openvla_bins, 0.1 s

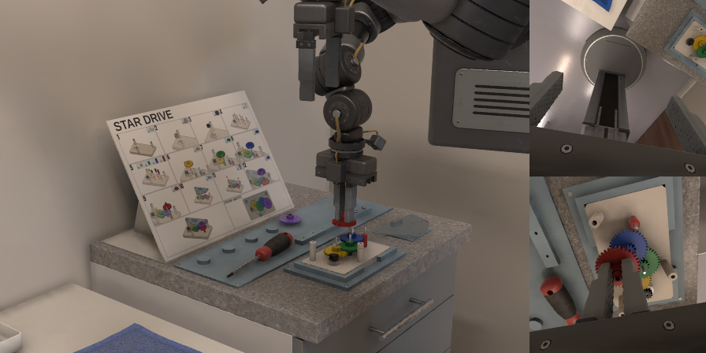R 155 74 1522, 0 96 29, 78 18 -59, 11. L 81 -133 1140, 0 96 29, 37 -27 89, 110. Camera 593, 0 -96 -29

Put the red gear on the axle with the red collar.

132 128 127 128 128 128 0 128 128 128 128 128 128 255
